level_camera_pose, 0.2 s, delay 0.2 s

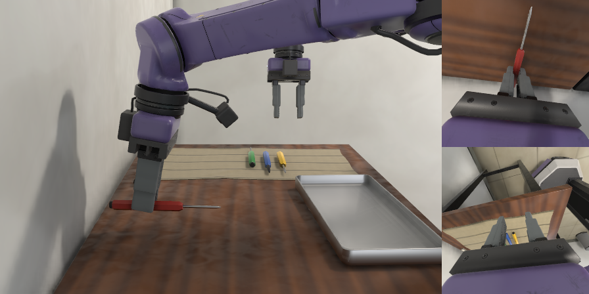R 154 205 1256, -1 97 -26, 100 0 -3, 42. L -102 234 712, -18 98 2, -6 1 -100, 13. Base. Camera 280, 0 22 98, 100 0 0
R539551564499597474600500497042 L475559428482598502494501400013 B500500500

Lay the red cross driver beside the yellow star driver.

L492555453485598508455500411000
